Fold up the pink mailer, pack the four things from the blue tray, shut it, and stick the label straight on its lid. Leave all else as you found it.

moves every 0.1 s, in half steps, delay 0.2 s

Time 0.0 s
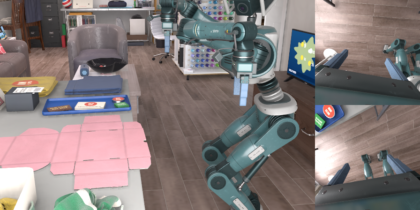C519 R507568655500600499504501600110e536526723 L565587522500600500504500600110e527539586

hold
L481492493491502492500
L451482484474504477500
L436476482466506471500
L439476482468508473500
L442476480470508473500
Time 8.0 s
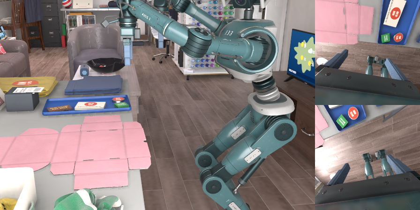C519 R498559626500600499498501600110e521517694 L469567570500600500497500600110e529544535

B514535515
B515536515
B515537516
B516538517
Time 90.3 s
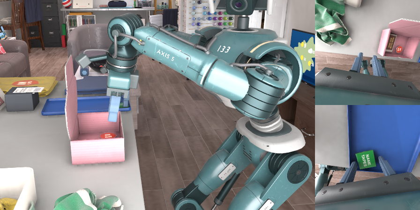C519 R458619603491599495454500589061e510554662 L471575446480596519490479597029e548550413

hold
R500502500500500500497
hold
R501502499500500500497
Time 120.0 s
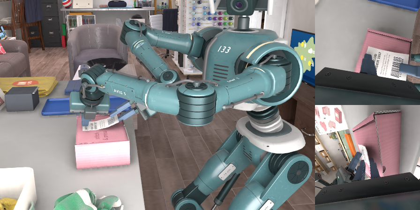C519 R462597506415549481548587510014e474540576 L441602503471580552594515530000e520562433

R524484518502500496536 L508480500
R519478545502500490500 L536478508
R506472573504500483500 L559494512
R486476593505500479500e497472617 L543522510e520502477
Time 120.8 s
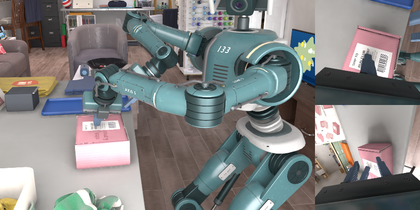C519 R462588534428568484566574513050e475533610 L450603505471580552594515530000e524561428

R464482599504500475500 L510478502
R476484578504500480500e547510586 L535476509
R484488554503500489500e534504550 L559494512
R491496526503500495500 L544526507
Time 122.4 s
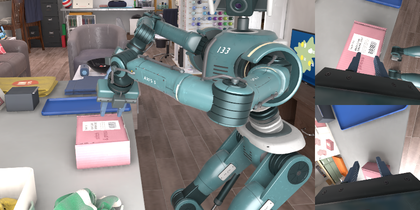C519 R454584558444582487580558517050e488537640 L463589492472581552594514530044e536556419

L525450414
L519460435
L512474457
L505488479
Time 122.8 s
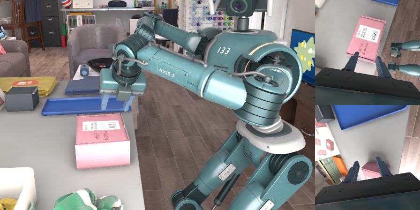C519 R454584558444582487580558517050e488537640 L469577471472581552594514530050e551553412

hold
hold
hold
hold
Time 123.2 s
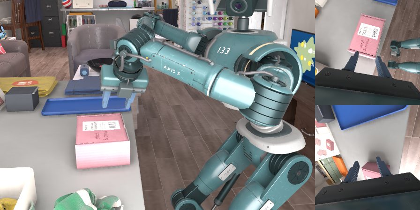C519 R454584558444582487580558517050e488537640 L470576468472581551594514530050e552553411

hold
hold
hold
hold
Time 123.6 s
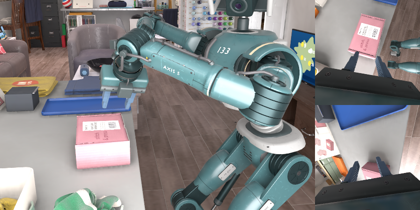C519 R454584558444582487580558517050e488537640 L470576468472581551594514530050e552553411

hold
hold
hold
hold
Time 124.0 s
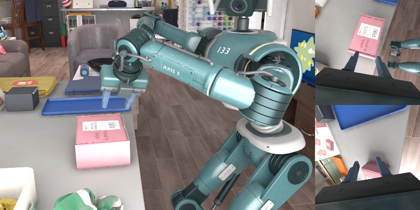C519 R454584558444582487580558517050e488537640 L470576468472581551594514530050e552553411

done
